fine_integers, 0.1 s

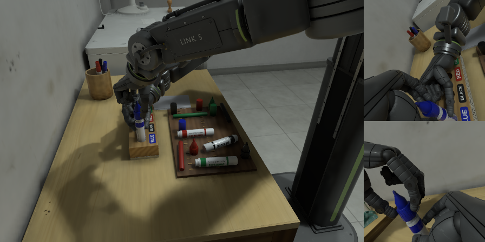R 575 118 827, -16 93 -34, 98 18 2, 7, tips 13 26 104, 13 54 105, 6 38 53, -9 36 47, -18 35 43. L 575 124 875, 2 3 -100, -53 85 2, 25, tips 12 -21 104, 20 -57 105, 5 -58 106, -8 -36 48, -18 -35 44. Base. Camera 554 682 1195, -13 -83 -54, -99 16 -1
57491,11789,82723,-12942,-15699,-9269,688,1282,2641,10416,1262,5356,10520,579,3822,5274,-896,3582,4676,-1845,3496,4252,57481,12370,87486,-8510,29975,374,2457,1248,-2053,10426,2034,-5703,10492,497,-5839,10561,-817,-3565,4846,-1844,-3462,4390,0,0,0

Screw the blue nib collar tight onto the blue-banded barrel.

57496,11786,82728,-12947,-15702,-9270,0,1474,4589,9730,1572,3450,9819,578,3826,5269,-914,3601,4648,-1810,3496,4251,57352,12301,87505,-15718,27680,-251,2537,1290,-2090,10434,2034,-5723,10492,496,-5915,10562,-817,-3465,5246,-1744,-3362,4790,2,-1,0
